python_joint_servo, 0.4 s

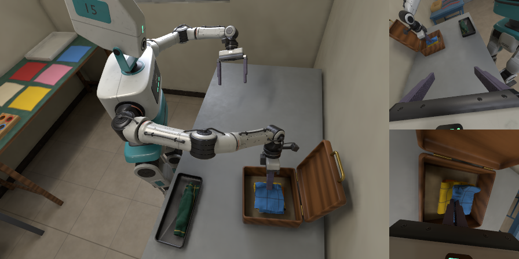R joints 95 28 -125 57 93 -79 39, 577 -378 83, -6 -39 -92, -16 -91 39, 3. L joints 70 52 -65 83 124 -80 -87, 492 162 228, -10 -76 -65, -94 29 -20, 126. Torso joints 402. Base. Camera 380 -800 1052, -9 63 -77, 99 -3 -15
right.servo_j([1.654, 0.482, -2.184, 0.998, 1.631, -1.378, 0.684])
right.gripper.move(0.003)
left.servo_j([1.214, 0.914, -1.130, 1.449, 2.157, -1.394, -1.515])
left.gripper.move(0.126)
torso.move(0.402)
base.move(0.000, 0.000, 0.000)

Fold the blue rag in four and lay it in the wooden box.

right.servo_j([1.624, 0.419, -2.198, 0.964, 1.604, -1.394, 0.720])
right.gripper.move(0.000)
